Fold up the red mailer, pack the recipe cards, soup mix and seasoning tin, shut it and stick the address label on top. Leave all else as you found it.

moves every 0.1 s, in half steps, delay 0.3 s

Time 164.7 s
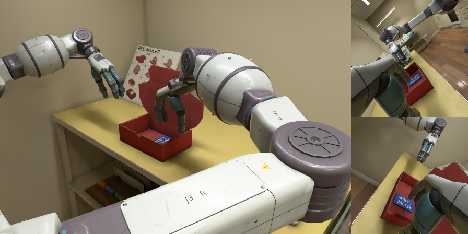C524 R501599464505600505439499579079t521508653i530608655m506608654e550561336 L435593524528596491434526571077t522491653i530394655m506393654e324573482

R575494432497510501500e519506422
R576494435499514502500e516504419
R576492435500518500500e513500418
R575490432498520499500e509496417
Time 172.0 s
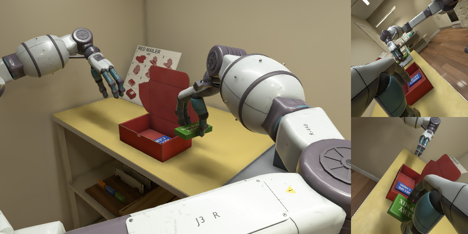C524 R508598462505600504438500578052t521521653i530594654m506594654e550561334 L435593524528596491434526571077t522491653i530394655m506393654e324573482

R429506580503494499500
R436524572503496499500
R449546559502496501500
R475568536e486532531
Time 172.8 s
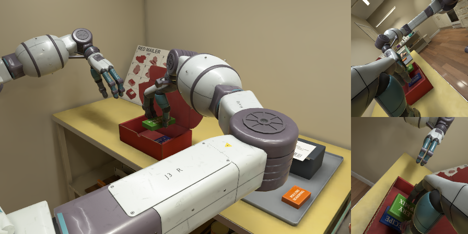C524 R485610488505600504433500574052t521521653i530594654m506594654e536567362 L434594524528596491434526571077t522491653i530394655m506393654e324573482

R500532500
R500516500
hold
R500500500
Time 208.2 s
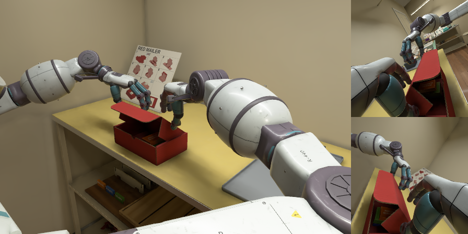C524 R497591470482593533471463588060t521517653i530597654m506599654e554566324 L461601503538591482414542531062t521483653i530401655m506401655e323598479

R487462496480530498500
R467484504480530498500
R451504509480530496500e467434550 Lt501500500i500502501
R444512511481530494500
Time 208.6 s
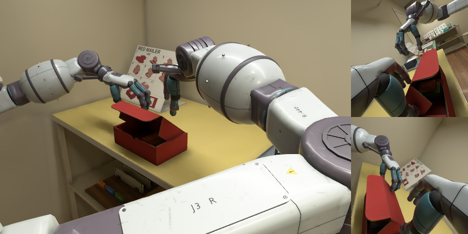C524 R496579468490597523491476597062t521517653i530599655m506599654e551549326 L461601503538591482414542530062t521483653i530400654m506401655e323597479

R442514508480530496500
R442514508482530496500 Li500503500
R446516505482530496500
R454512506485524495500
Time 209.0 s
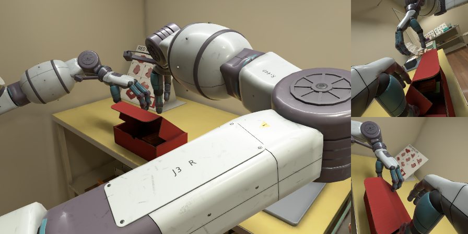C524 R485581469496599510513490599062t521517653i530599655m506599654e543537338 L461601503538591482414542530062t521483653i530400655m506401655e323598479

R465510505489518496500e463468542
R482506503
R496502501498502499500
Lt500501500
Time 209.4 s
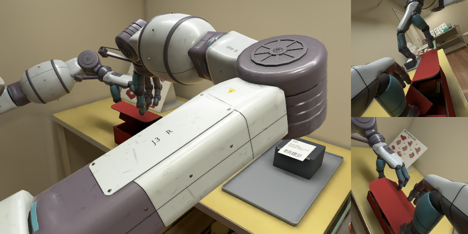C524 R476584470499600500531501595062t521517653i530599655m506599654e534529349 L461601503538591482414542530062t522483653i530400655m506401655e323598479

hold
R497504501 Li501503500
R494520504503500499500
R493534508 Li501503499
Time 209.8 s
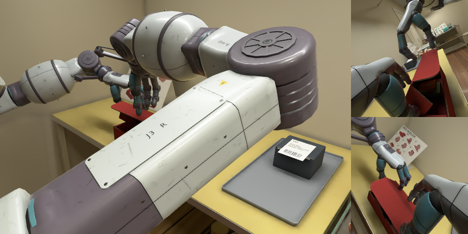C524 R475584470499600499532501595062t521517653i530599655m506599654e534528350 L461601503538591482414542530063t521484653i529401655m506401655e323598479

R496538507503500499500
R499530504 L499496504t500499500
R499516502t500501500 L496480524499502502500i500501500
Rt500502500 L502468539503504505500i499499501
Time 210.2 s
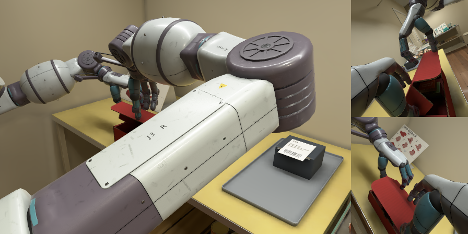C524 R474591471500600500532499595063t521515653i530599655m506599654e534531352 L461602503538591482414542530062t521484653i530403654m506401655e323598479

R500504500 L535480535506512513500i499498501
L569500521511518523500
Rt500502500 L586510514514520528500i500499500
L587510512514520528500e637464520
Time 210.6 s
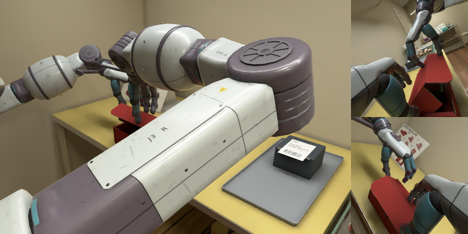C524 R474591471501600501532499595063t521516653i530600655m506599654e534532352 L462597509533593482414538535061t521483653i530402655m506401655e332597482

Rt500502500i500499499 L583508511515522526500e637456512
L582508508516522527500
L582518500515520526500
L577530492514516521500
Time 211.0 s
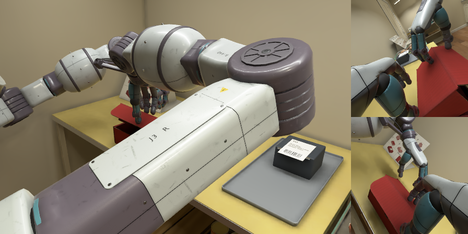C524 R474592471500600501532499595062t521517653i530599654m506599654e534532352 L481600513510599487416515553062t521483653i530401655m506401655e362591487

L557548475510508514500
L536558461
Ri500500501 L521564456502500501500e492530499
L516556459e485530499
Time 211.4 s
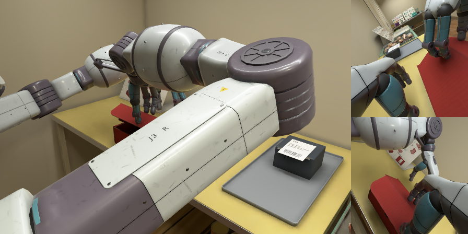C524 R474592471500600501532499595062t522517653i530599654m506599654e534532352 L494606511496600494421501561062t521483653i530401655m506401655e385586485

L501544465
L490532473
L489516488
hold
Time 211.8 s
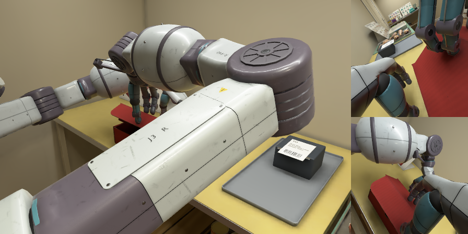C524 R474592471500600501532499595062t522517653i530599655m506599654e534532352 L497618502495600495421499561062t521483653i530401655m506401655e382593485

Ri501499500
hold
R500502500503500499500 L498502499
R501508498511498497500t499500500e506498487 L493500496
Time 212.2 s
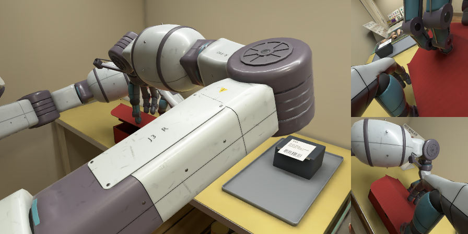C524 R474592471500600501532499595062t522517653i530599655m506599654e534532352 L496620500496600495421500561062t521483653i530401655m506401655e380594485

R501514498519498494500 L492500493500498500500
R506518500521498492500 L495500496
R511524506521498494500
R513528511516500497500i499500500
